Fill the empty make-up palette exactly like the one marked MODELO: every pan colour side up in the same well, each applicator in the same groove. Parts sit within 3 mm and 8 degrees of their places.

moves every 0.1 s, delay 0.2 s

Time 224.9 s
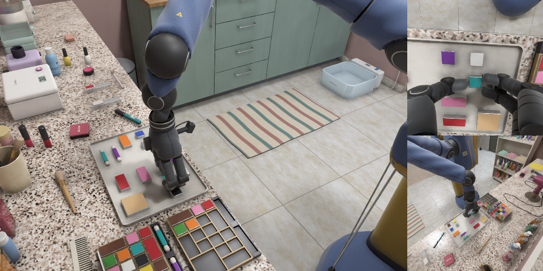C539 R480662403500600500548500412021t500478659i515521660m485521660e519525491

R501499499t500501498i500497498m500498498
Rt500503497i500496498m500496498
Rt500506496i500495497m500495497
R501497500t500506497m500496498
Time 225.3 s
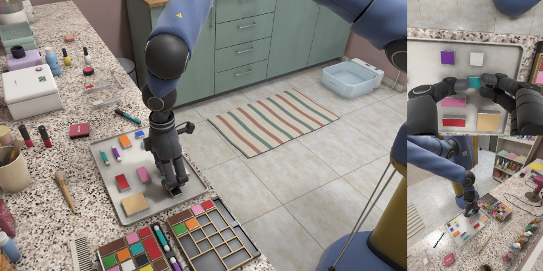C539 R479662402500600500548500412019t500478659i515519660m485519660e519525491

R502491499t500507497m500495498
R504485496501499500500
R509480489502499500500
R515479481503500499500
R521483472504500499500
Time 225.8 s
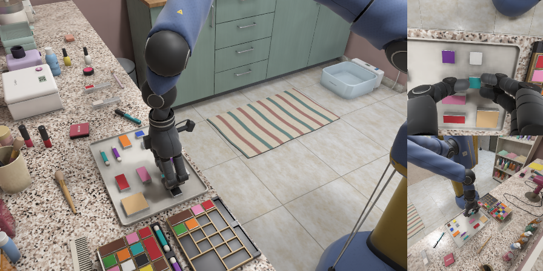C539 R480658401500600501548500413018t500478659i515519660m485519660e520521489

R525489465503500499500
R528493461503500499500
R529497462503500499500e491492459
R526501465502500499500
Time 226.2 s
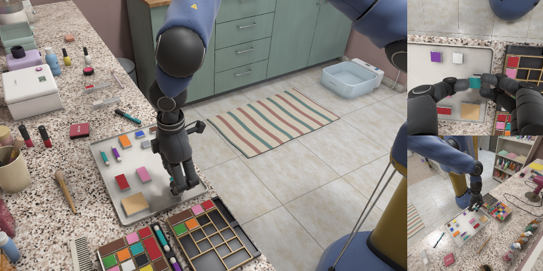C539 R489653388501600506548504413018t500478659i515519660m485519660e518512472

R524504469502500498500
R520505474502500498500
R516507478502500499500
R510507486502500499500
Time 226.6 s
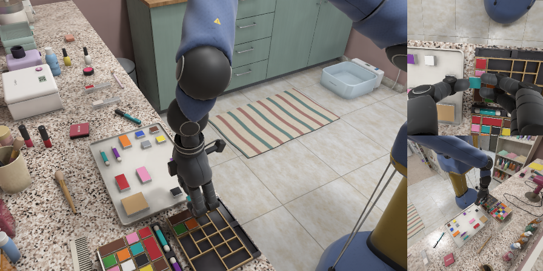C539 R500654374503599510549508413018t500478659i515519660m485519660e516510455

R506506493
R503503497
R502501499
hold
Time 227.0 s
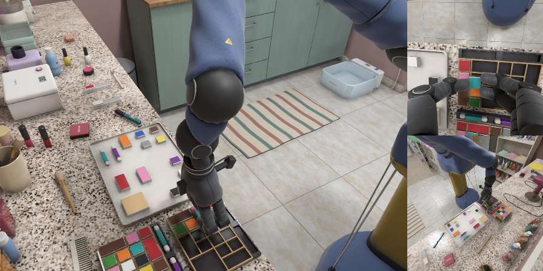C539 R504657369504599513549510413018t500478659i515519660m485519660e514510448

R502499500
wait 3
R501500500
R502502500
R502504501
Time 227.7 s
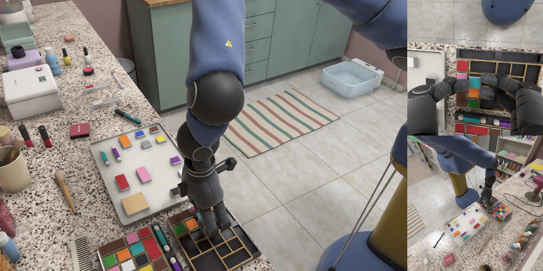C539 R504658369504599513549509413018t500478659i515519660m485519660e514511448

R502504501
R501502499
R501500498
R501500498498500501500
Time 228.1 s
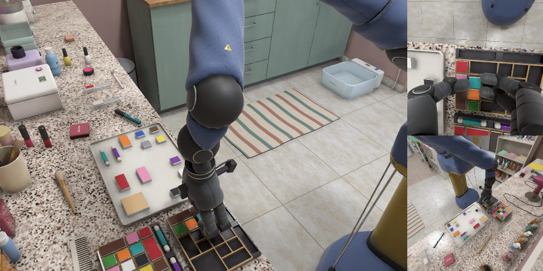C539 R504660369504599513549509413018t500478659i515519660m485519660e514512447

R501501500495500502500
R501501501493500503500
R502500502492500503500
R502499501494500502500
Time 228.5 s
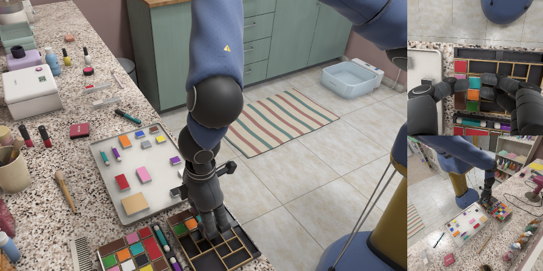C539 R504661368502600508548506413018t500478659i515519660m485519660e513513453

hold
R501498500
Rt500507496m500496499
hold
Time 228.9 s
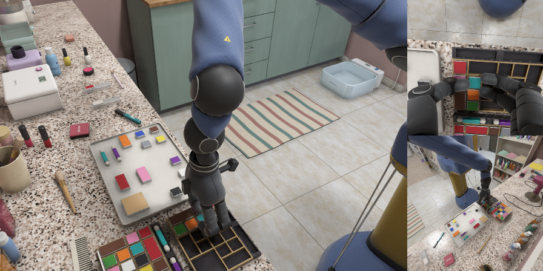C539 R504661369500600502548501413018t500478659i515519660m485519660e513515459

R501499500t500504498i500497499m500498500
R501500500t500500501i500499500m500500499
Rt500498500i500501500m500501500
R501498500t500496500i500503499m500503499
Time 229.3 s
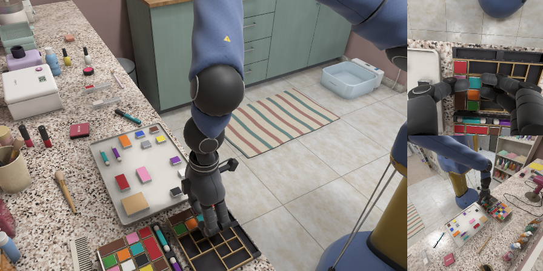C539 R504661369500600502548501412018t500479659i515520660m485520661e513515459

R501495500500498500500t500496500i500504500m500504500
R500491501500495500500i500503500m500503500
R497487503500491500500
R492484506500486500500
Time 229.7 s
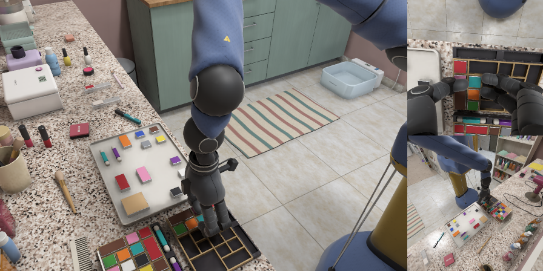C539 R504660369500600502550501414025t500475659i515522660m485522660e514514459

R485484509500482500500
R479487512500481500500
R475490515500481500500t500501500
R473493515500480500500e502503512
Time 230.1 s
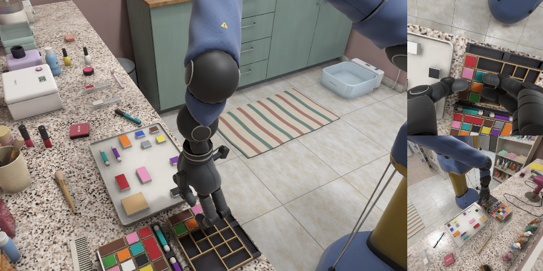C539 R498655372500600501568501427026t500475659i515523660m485523660e517511464

R473495516500480501500e501504510
R473497516500481501500
R474497516501481501500
R474498516501481501500
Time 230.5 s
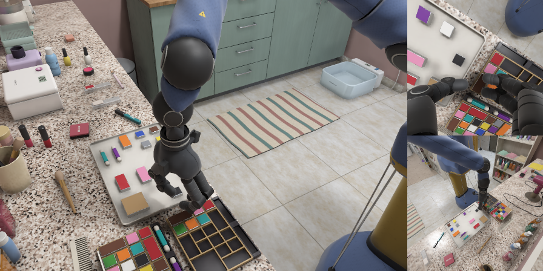C539 R486652378500600500586500450025t500475659i515523660m485523660e518511469

R473498515500481501500
R473498516500480500500
R473498516500480500500
R473498516500481501500
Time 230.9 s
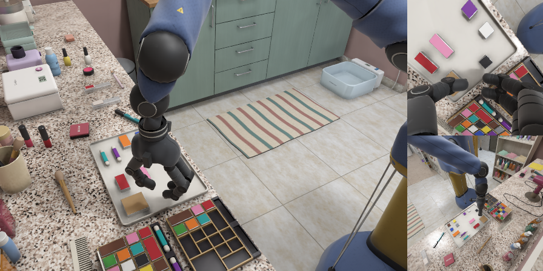C539 R474652385500600500597500476025t500476659i515523660m485523660e519510470

R473499516501481501500
R474500515501481501500
R475501514500481501500
R477503514500481501500
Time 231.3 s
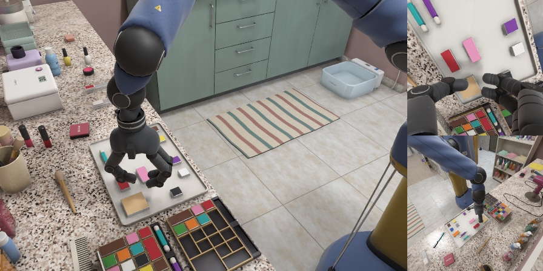C539 R462653392501600501600499506025t500476659i515523660m485523660e519510469

R480504512500481501500
R484505510500481501500
R489505507500483500500
R494504504500487500500
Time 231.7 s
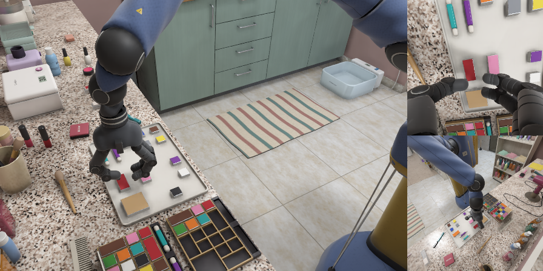C539 R452655397500600500594500534025t500476659i515523660m485523660e518509467

R498502501500493501500
R500500501
hold
R502499500500500500500
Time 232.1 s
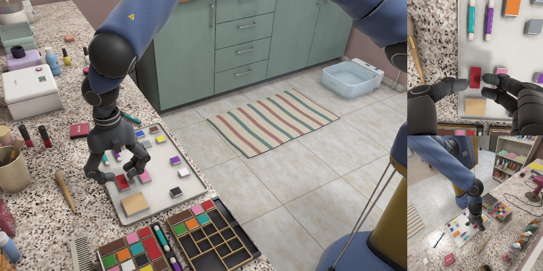C539 R449657399500600500588500548025t500476659i515523660m485523660e518509465

hold
hold
hold
R501505501
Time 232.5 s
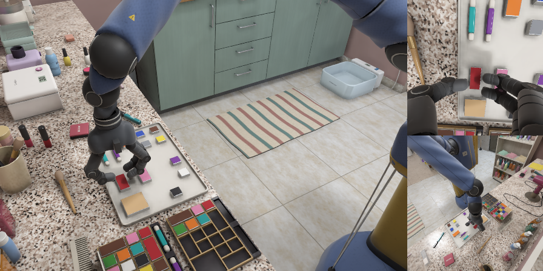C539 R449657399500600500587500548025t500476659i515523660m485523660e518510465

R501512501
R501512501
R501506500t500504500i500496500m500496500
R502500499t500505500i500495500m500495500
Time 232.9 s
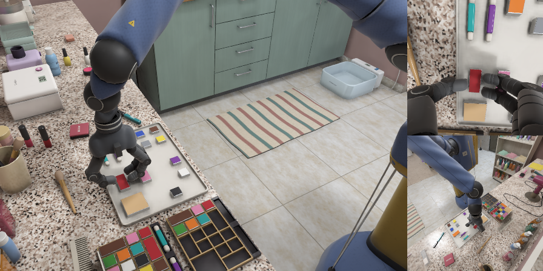C539 R449662399500600500588499548025t500476659i515523660m485523660e516512465

Ri500495500m500495500
R502498499t500504500i500495500m500495500
Rt500500498i500499499m500499499
Rt500503497i500497498m500497498
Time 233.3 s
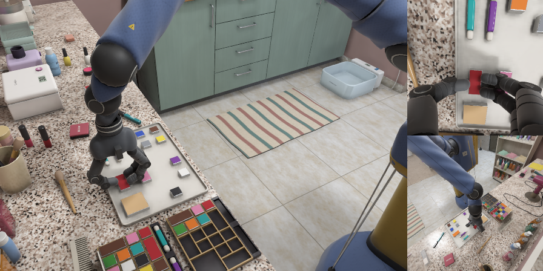C539 R450662399500600500588500548018t500479660i515520661m485520661e516512465

Rt500505496i500496497m500496497
R501497500
R503490499t500507497i500495498m500495498
R507483497500500501500
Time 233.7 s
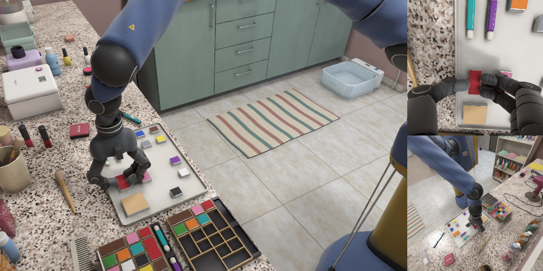C539 R450662399500600500588500548018t500478659i515519660m485519660e516512465

R516479493
R526479489500500502500e507491506
R537483484e507492506
R544489480500500502500e505493503
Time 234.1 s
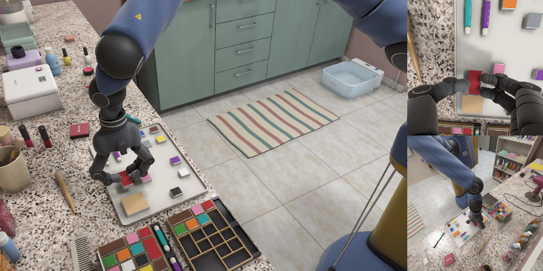C539 R455655396498600500588502548018t500478659i515519660m485519660e520507467

R547494478e503494498
R548497478501500501500e502495495
R549498477500500501500e501496493
R548499478500500501500
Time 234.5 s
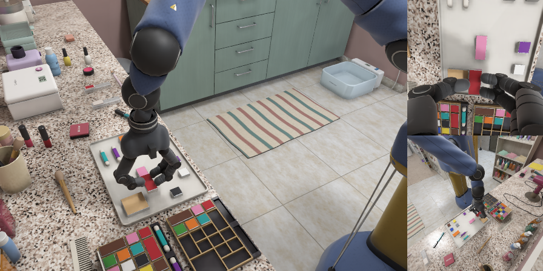C539 R475652387495600500587504548018t500478659i515519660m485519660e523503468

R548499478500499501500
R549500478500499501500e495505494
R545501479499500501500e491514498
R541503482499500501500e492510492
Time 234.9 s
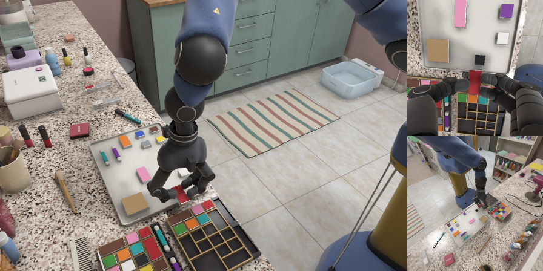C539 R495652378492600501587506549018t500479659i515519660m485519660e523501463

R535506485500500501500e493504485
R528507487500500502500e491510489
R519507491e489517497
R510506496e490516502
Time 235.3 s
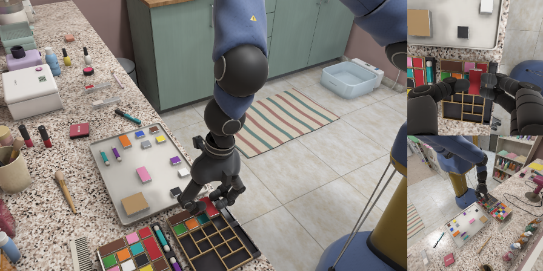C539 R510655371489599501587509549018t500479659i515519660m485519660e520503458

R505504499e493511502
R504501499
R503499499
hold
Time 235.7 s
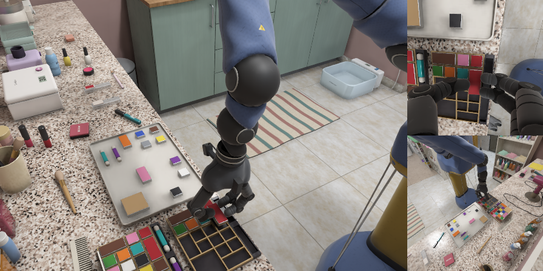C539 R512657370489599500587509549018t500479659i515519660m485519660e518507458

R501499500
hold
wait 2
R501500500
R500502499501500501500
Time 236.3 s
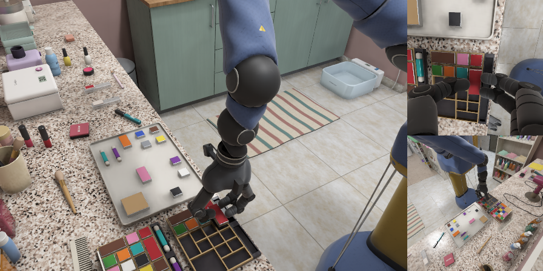C539 R512658370490599500587509549018t500479659i515519660m485519660e518507458

R500503499
R501503499
R501502500
R503501500
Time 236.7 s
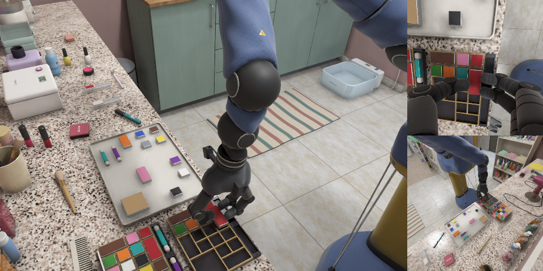C539 R512659370489599501587509549018t500479659i515519660m485519660e517508455

R503500499500499499500
R502501499500499497500
R500501500500500494500
R500501500500500493500
